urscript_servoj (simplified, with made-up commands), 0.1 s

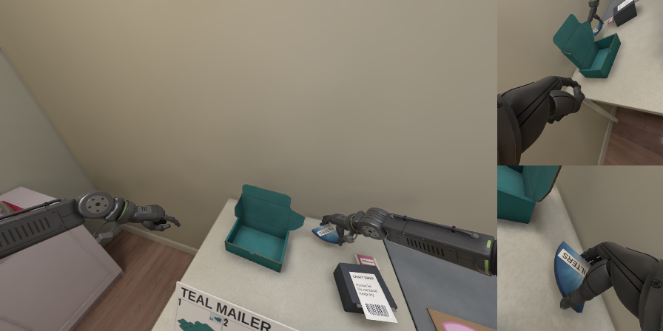R joints 73 75 -102 99 63 -27 24, 503 -372 865, 0 -1 -100, 96 27 0, 80, tips 12 -6 104, 18 87 105, 3 86 106, -11 86 102, -23 81 90. L joints 92 67 -106 102 116 -41 -44, 503 242 972, 3 -6 -100, -45 89 -7, 0, tips 27 -66 79, 24 -92 102, 5 -33 54, -8 -32 49, -18 -31 46. Torso joints 760. Base. Camera 142 -9 1450, 83 -8 -56, -10 -100 0
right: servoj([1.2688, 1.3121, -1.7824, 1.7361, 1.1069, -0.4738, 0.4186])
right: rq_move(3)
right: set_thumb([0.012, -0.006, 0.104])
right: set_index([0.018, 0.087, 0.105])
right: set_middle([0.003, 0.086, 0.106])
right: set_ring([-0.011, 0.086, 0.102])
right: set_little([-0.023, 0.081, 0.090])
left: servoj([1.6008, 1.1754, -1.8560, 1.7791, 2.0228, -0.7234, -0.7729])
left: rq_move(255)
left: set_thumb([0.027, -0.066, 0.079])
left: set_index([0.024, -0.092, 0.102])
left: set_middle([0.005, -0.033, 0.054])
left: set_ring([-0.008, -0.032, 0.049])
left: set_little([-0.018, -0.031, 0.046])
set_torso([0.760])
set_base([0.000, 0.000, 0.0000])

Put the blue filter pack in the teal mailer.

right: servoj([1.2765, 1.3286, -1.7669, 1.7768, 1.0728, -0.5129, 0.4714])
right: rq_move(51)
right: set_thumb([0.012, 0.001, 0.106])
right: set_index([0.018, 0.085, 0.106])
right: set_middle([0.003, 0.083, 0.106])
right: set_ring([-0.011, 0.084, 0.102])
right: set_little([-0.023, 0.082, 0.089])
left: servoj([1.6002, 1.1732, -1.8559, 1.7764, 2.0233, -0.7236, -0.7734])
left: set_thumb([0.028, -0.066, 0.080])
